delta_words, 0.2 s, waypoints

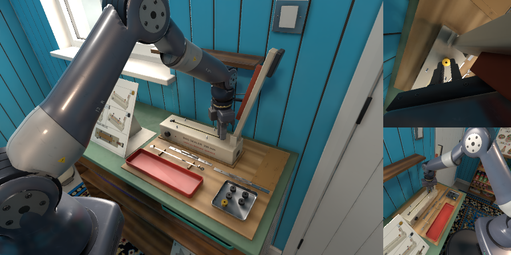R 81 496 630, 0 100 0, 25 0 -97, 18. Base. Camera 600, -3 59 81, 100 6 0

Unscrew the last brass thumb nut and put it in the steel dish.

R away 1 cw 5 close 2 B500500500
